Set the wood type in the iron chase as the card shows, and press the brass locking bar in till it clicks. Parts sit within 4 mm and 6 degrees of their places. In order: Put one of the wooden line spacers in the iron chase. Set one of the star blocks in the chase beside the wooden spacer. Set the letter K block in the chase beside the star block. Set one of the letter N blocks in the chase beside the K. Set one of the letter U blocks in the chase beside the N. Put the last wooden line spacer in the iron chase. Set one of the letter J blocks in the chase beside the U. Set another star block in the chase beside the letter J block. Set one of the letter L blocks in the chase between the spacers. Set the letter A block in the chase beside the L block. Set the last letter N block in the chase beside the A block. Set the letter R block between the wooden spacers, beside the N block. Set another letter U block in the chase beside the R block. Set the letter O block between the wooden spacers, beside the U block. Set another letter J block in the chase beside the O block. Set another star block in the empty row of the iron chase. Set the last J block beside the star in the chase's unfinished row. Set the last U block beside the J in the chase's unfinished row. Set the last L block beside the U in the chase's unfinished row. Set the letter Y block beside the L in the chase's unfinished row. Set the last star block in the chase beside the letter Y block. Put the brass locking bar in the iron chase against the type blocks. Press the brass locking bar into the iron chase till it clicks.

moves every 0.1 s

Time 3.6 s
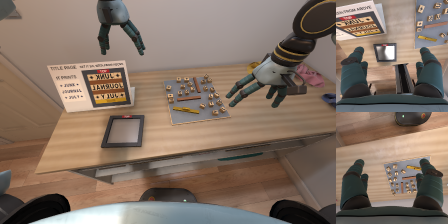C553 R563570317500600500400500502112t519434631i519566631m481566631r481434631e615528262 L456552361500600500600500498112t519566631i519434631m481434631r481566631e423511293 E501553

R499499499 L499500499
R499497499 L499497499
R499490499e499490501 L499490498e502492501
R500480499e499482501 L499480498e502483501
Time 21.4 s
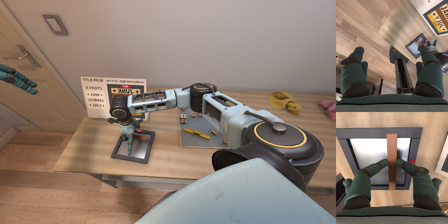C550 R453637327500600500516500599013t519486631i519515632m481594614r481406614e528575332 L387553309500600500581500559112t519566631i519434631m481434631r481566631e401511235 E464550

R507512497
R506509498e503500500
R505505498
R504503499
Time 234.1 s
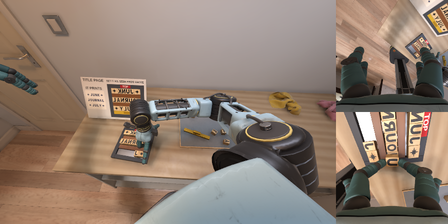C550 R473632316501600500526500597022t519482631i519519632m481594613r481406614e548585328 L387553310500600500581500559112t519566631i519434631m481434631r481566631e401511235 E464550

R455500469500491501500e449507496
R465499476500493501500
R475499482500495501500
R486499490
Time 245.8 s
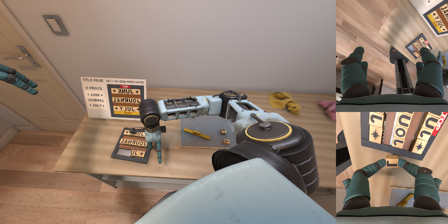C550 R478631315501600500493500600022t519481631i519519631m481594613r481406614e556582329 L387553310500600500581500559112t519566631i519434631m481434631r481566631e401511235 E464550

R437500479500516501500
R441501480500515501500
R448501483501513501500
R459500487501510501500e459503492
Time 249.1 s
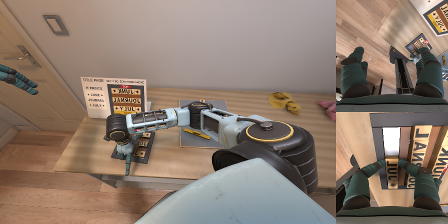C550 R454640307500600500517500599024t519480631i519520631m481594613r481406614e528591323 L387553310500600500581500559112t519566631i519434631m481434631r481566631e401511235 E464550

Rt500489499
Rt500497500
Rt500503500i500500499
Rt500505501i500499500
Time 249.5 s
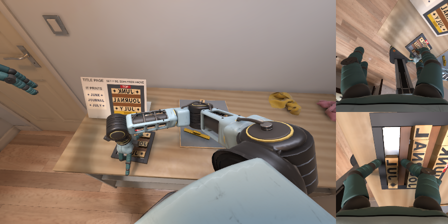C550 R454640307500600500517500599038t519471631i519526631m481594613r481406614e528591323 L387553310500600500581500559112t519566631i519434631m481434631r481566631e401511235 E464550

Rt500504500
Ri500499500
hold
Rt500501500
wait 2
R501491499
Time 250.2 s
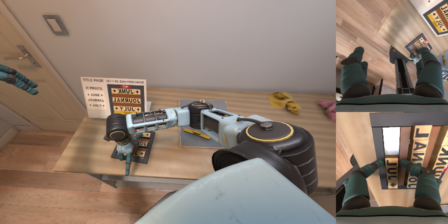C550 R454640307500600500517500599032t519476631i519524631m481594613r481406614e528591323 L387553310500600500581500559112t519566631i519434631m481434631r481566631e401511235 E464550

R504482500500499500500
R516478505500495500500
R532481511500489500500
R547488518500483500500
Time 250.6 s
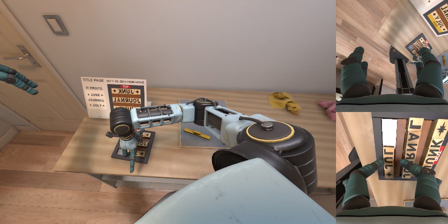C550 R460633309499600500509500600032t519476631i519524631m481594613r481406614e532589326 L387553310500600500581500559112t519566631i519434631m481434631r481566631e402511235 E464550

R556495521500480499500e557484513
R561499522500478499500
R562500523500478499500
R563500522499478499500
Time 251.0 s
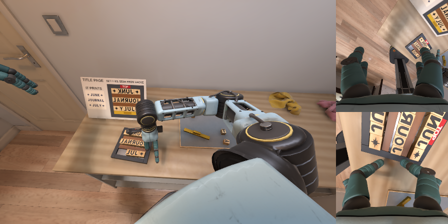C550 R480632317499600501484499599032t519476631i519524631m481594613r481406614e553582329 L387553310500600500581500559112t519566631i519434631m481434631r481566631e401511235 E464550

R563500520499478499500
R564500518500477499500
R564500516500477499500
R565500514500477499500
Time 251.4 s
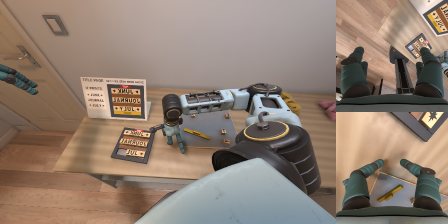C550 R502632324499600500457499590032t519476631i519524631m481594613r481406614e576571325 L387553310500600500581500559112t519566631i519434631m481434631r481566631e401511235 E464550

R565500511500477499500
R565500508500477499500
R565500506500478499500
R565500504500478499500
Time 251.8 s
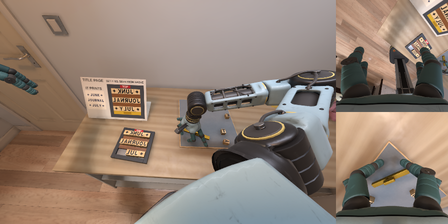C550 R524633327499600500435499576032t519476631i519524631m481594613r481406614e593552315 L387553310500600500581500559112t519566631i519434631m481434631r481566631e401512235 E464550

R565500502500478499500
R565499500500478499500e519449458
R565499499500478499500
R565499498500478500500
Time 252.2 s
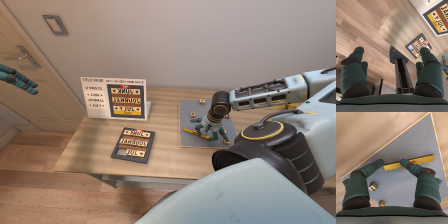C550 R546633328499600500417500556032t519476631i519524631m481594613r481406613e600533300 L387553310500600500581500559112t519566631i519434631m481434631r481566631e401512236 E464550

R564500496500478500500
R559499496500479499500
R552499497500482499500
R541499497500486499500
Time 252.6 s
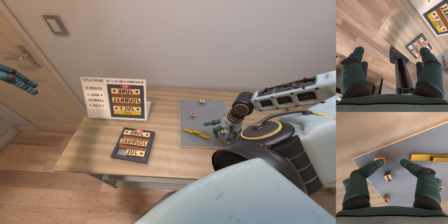C550 R564633327499600500407499536032t519476631i519524631m481594613r481406613e600521289 L386553310500600500581500559112t519566631i519434631m481434631r481566631e401512236 E464550

R529500498500490499500
R517500498500494499500
hold
hold
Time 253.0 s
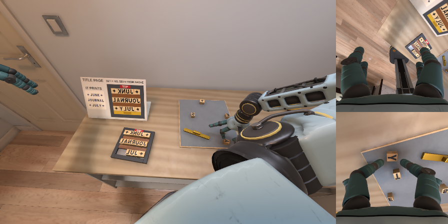C550 R572633327500600500404500528032t519476631i519524631m481594613r481406613e600519286 L386553310500600500581500559112t519566631i519434631m481434631r481566631e401512236 E464550

hold
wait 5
R499499498
R498499498
hold
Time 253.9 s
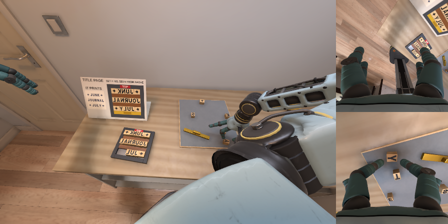C550 R572633326500600500404500528032t519476631i519524631m481594613r481406613e600519286 L386553310500600500581500559112t519566631i519434631m481434631r481566631e401512236 E464550

hold
R500499499
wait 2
R500507499
R500515499500501500500
R501518499
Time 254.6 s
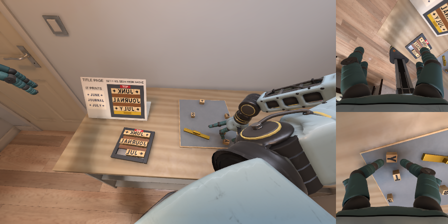C550 R572634327500600500404500528032t519476631i519524631m481594613r481406613e600520288 L386553310500600500581500559112t519566631i519434631m481434631r481566631e401512236 E464550

R500516499
R500510499
hold
hold
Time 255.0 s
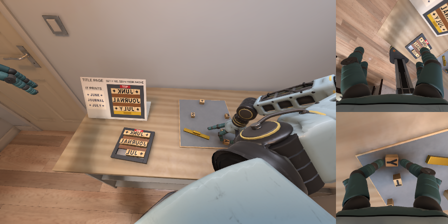C550 R572640326500600500404500529032t519476631i519524631m481594613r481406613e600523291 L386553310500600500581500559112t519566631i519434631m481434631r481566631e401512235 E464550

hold
hold
hold
Rt500506500i500494500
hold
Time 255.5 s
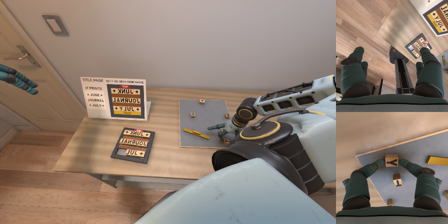C550 R572640327500600500404500529027t519479631i519522631m481594613r481406613e600523291 L386553310500600500581500559112t519566631i519434631m481434631r481566631e401512236 E464550

hold
Ri500497500
Rt500503500i500495500
Rt500504500i500493500
Rt500505499i500491499
Ri500490498
Rt500506498i500491497
Rt500506497i500493497
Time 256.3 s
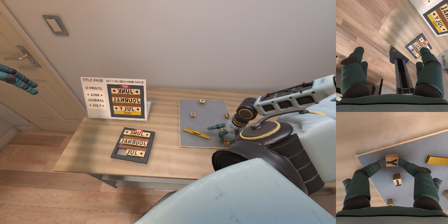C550 R572640327500600500404500529022t519481632i519519632m481594613r481406613e600523291 L386553310500600500581500559112t519566631i519434631m481434631r481566631e401512236 E464550

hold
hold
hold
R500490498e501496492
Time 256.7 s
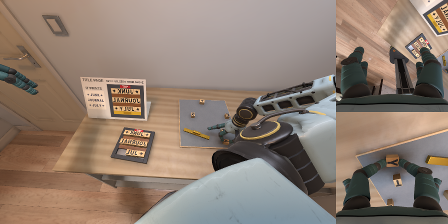C550 R572640327500600500404500529022t519482630i519520632m481594613r481406613e600523291 L386553310500600500581500559112t519566631i519434631m481434631r481566631e401512236 E464550

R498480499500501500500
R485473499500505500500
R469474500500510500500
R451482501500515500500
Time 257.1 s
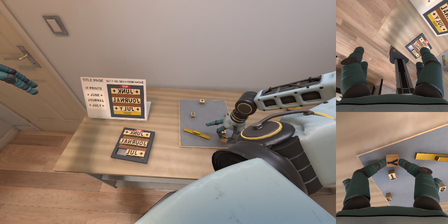C550 R568632327500600500406500534022t519482630i519520632m481594613r481406613e600520288 L386553310500600500581500559112t519566631i519434631m481434631r481566631e401512236 E464550

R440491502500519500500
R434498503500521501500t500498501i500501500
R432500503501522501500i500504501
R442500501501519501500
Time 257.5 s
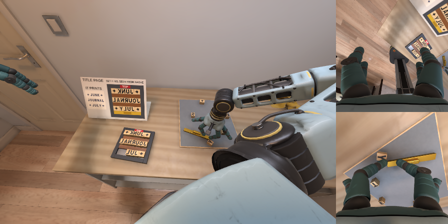C550 R546630328500600499416501555017t519484630i519516631m481594613r481406613e600530298 L386553310500600500581501559112t519566631i519434631m481434631r481566631e401512236 E464550

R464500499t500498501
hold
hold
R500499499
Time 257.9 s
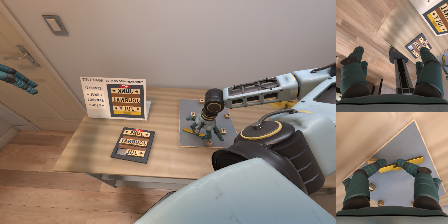C550 R537630328500600500422500563020t519482631i519518631m481594613r481406613e599536304 L387553310500600500581500559112t519566631i519434631m481434631r481566631e401511235 E464550

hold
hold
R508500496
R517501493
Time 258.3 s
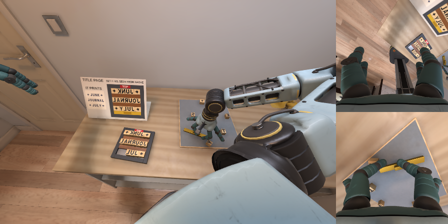C550 R539631328500600500422500563020t519482631i519518631m481594613r481406613e599536303 L387553310500600500581500559112t519566631i519434631m481434631r481566631e401512235 E464550

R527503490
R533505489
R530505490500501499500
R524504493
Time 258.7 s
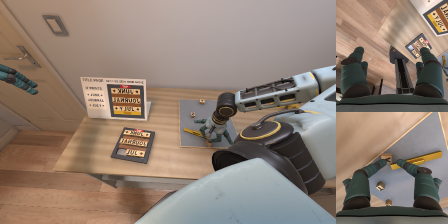C550 R548632325500600500422500563020t519482631i519518631m481594613r481406613e600528297 L386553310500600500581500559112t519566631i519434631m481434631r481566631e401512236 E464550

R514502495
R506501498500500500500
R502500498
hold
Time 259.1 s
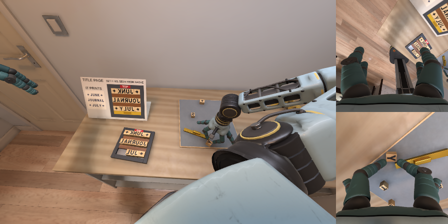C550 R551633324500600500423500563020t519482631i519518631m481594613r481406613e600526296 L386553310500600500581500559112t519566631i519434631m481434631r481566631e401512236 E464550

hold
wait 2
Rt500494500i500506500
hold
hold
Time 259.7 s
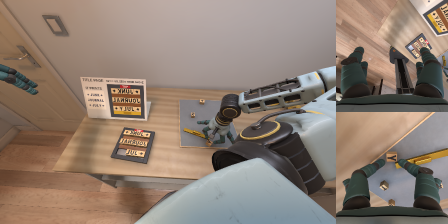C550 R551633324500600500423500563026t519479631i519521631m481594613r481406613e600526295 L386553310500600500581500559112t519566631i519434631m481434631r481566631e401512236 E464550

hold
hold
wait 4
R500507499500501500500
R500515498
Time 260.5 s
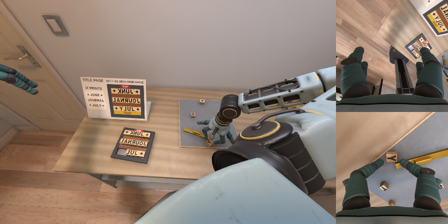C550 R552634324500600500423500564032t519476631i519524631m481594613r481406613e600526296 L386553310500600500581500559112t519566631i519434631m481434631r481566631e401512236 E464550

R500519498
R500517498
hold
R500504499
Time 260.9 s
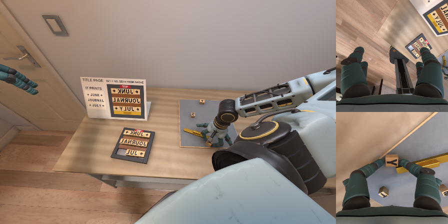C550 R552639324500600500423500564032t519476631i519524631m481594613r481406613e600530299 L386553310500600500581500559112t519566631i519434631m481434631r481566631e401512235 E464550

hold
R500500498
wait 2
Rt500506500i500494500
hold
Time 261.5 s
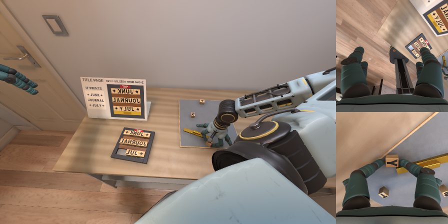C550 R552640324500600500423500564032t519476631i519524631m481594613r481406613e600530300 L386553310500600500581500559112t519566631i519434631m481434631r481566631e401512236 E464550

hold
Rt500503500
Rt500504499i500496499
Rt500505499i500494499
Rt500505498i500493498
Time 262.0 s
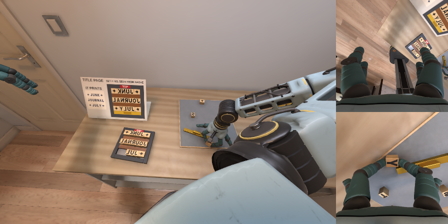C550 R552640324500600500423500564023t519481631i519520632m481594613r481406613e600530300 L386553310500600500581500559112t519566631i519434631m481434631r481566631e401512236 E464550

Rt500505498i500491498
Ri500490497
Rt500505498i500488497
hold
hold
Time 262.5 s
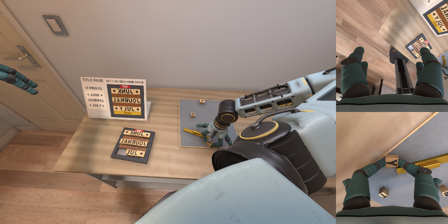C550 R552640324500600500423500564022t519481631i519519632m481594613r481406613e600530300 L386553310500600500581500559112t519566631i519434631m481434631r481566631e401512236 E464550

R500489499
R497479499500501500500
R483473500500505500500
R467474502500509500500
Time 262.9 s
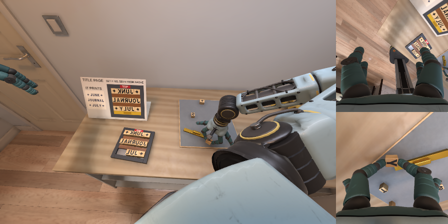C550 R548633324500600500425500566022t519481631i519518632m481594613r481406613e600527297 L386553310500600500581500559112t519566631i519434631m481434631r481566631e401512236 E464550

R450483503500514500500
R438492505500517500500
R432498505501519500500
R429500504501519500500
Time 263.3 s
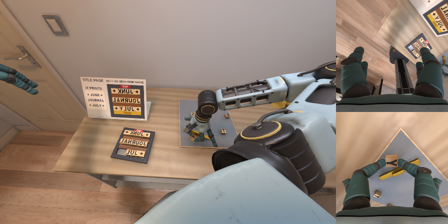C550 R531630326501600499438501578022t519481631i519518632m481594613r481406613e597542308 L386553310500600500581500559112t519566631i519434631m481434631r481566631e401512236 E464550

R429500501501519500500
R429500498501520501500
R429500494501520501500e443562533
R430501490501520501500
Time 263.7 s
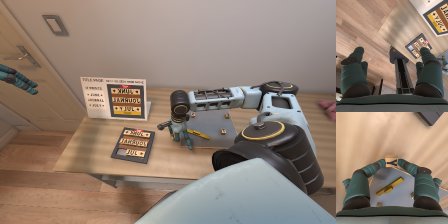C550 R507631326501600500458501591022t519481631i519518632m481594613r481406613e582567322 L387553310500600500581501559112t519566631i519434631m481434631r481566631e401511235 E464550

R430501486501519500500
R431501483501519500500
R432501481501519501500
R433501478501519501500
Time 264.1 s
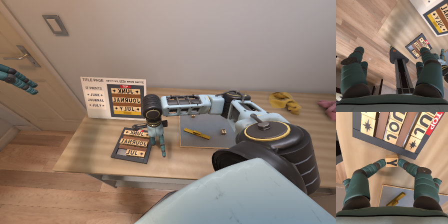C550 R483631321501600500480500598022t519481631i519518632m481594613r481406613e558582328 L387553310500600500581500559112t519566631i519434631m481434631r481566631e401511235 E464550

R434501476501519501500
R435501475501519501500
R440501475501518501500e437510490
R447501477500516501500
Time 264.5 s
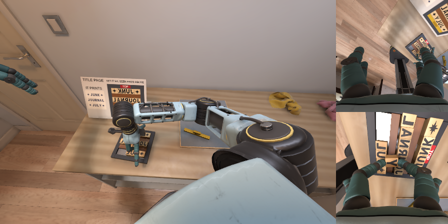C550 R458632312502600500506500600022t519481631i519519632m481594613r481406613e534589326 L387553310500600500581500559112t519566631i519434631m481434631r481566631e402511235 E464550

R459501482500512501500
R471501487500508502500
R484501493501504502500
hold
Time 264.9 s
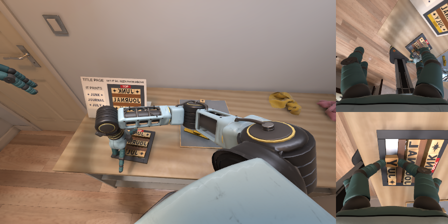C550 R448632308501600500515500599022t519481631i519519632m481594613r481406613e522589323 L387553310500600500581500559112t519566631i519434631m481434631r481566631e402511235 E464550

hold
hold
hold
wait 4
R502500500
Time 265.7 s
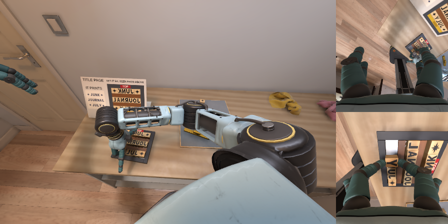C550 R448632308500600500515500599022t519481631i519519632m481594613r481406613e522589323 L387553310500600500581500559112t519566631i519434631m481434631r481566631e401511235 E464550

hold
hold
R501499500
hold
hold
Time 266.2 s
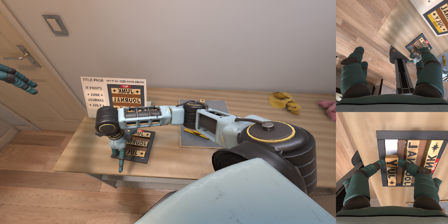C550 R448632308500600500515500599022t519481631i519519632m481594613r481406613e522589323 L387553310500600500581500559112t519566631i519434631m481434631r481566631e401511235 E464550

R501505500
R500510499
R500514499
R501514499
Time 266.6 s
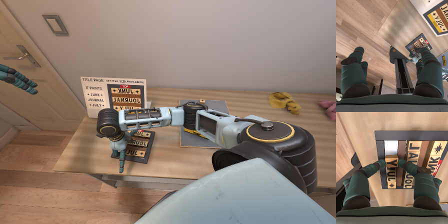C550 R448635309500600500515500599022t519481631i519519632m481594613r481406613e523590322 L387553310500600500581500559112t519566631i519434631m481434631r481566631e401511235 E464550

R501513499
R501511500500501500500
R502507499
R504504499
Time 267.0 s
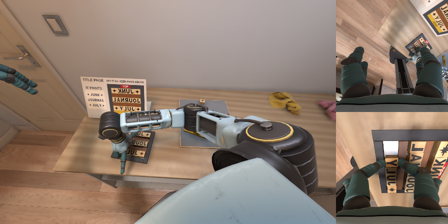C550 R448639308500600500516500599022t519481631i519519632m481594613r481406613e523592321 L387553310500600500581500559112t519566631i519434631m481434631r481566631e401511235 E464550

hold
hold
hold
hold
Rt500493500i500507500
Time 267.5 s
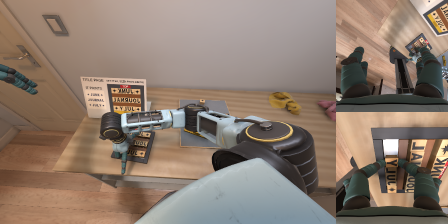C550 R449639308500600500516500599022t519481631i519519632m481594613r481406613e524592321 L387553310500600500581500559112t519566631i519434631m481434631r481566631e401511235 E464550

Rt500489500
Rt500488500
Rt500496500i500504500
Rt500503500i500500499
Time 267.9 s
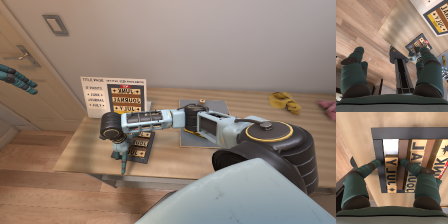C550 R449639308500600500516500599039t519470631i519525632m481594613r481406613e524592321 L387553310500600500581500559112t519566631i519434631m481434631r481566631e401511235 E464550

Rt500506500
hold
hold
hold
R501490499
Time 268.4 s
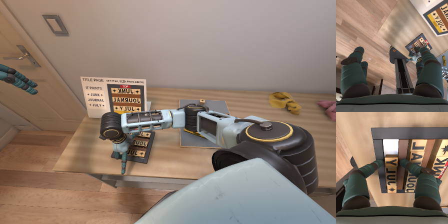C550 R449639308500600500516500599033t519475631i519524631m481594613r481406613e524592321 L387553310500600500581500559112t519566631i519434631m481434631r481566631e401511235 E464550

R503481502500497500500
R516478513500486500500
R530482525500473500500
R543489536500463500500
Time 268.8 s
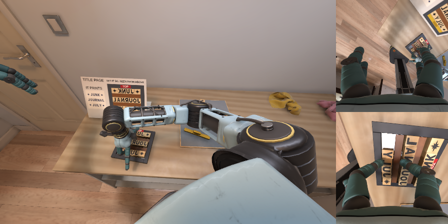C550 R453633312500600500502500600033t519476631i519524631m481594613r481406613e528589325 L387553310500600500581500559112t519566631i519434631m481434631r481566631e402511235 E464550

R550495542500457500500e552478520
R553498545500454499500
R554499546500453499500
R554500545500453499500
